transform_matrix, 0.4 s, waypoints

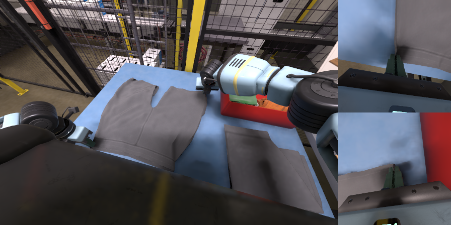R 702 -65 32, 42 -8 -91, 6 -99 12, 3. L 269 388 22, 2 -11 -99, 12 -99 12, 3. Base. Head 14 54. Camera 187 18 494, 56 14 -81, 25 -97 0
right matrix: 0.907 0.060 0.416 0.702 0.103 -0.991 -0.081 -0.065 0.408 0.116 -0.906 0.032; gripper: 0.003
left matrix: 0.993 0.116 0.021 0.269 0.117 -0.987 -0.114 0.388 0.008 0.115 -0.993 0.022; gripper: 0.003
base: 0.000 0.000 0.000
head: 0.251 0.951

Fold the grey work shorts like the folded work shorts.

right matrix: 0.912 0.024 0.410 0.704 0.107 -0.978 -0.179 -0.079 0.397 0.207 -0.894 0.028; gripper: 0.001
left matrix: 0.993 0.116 0.021 0.269 0.117 -0.987 -0.113 0.388 0.007 0.115 -0.993 0.022; gripper: 0.005
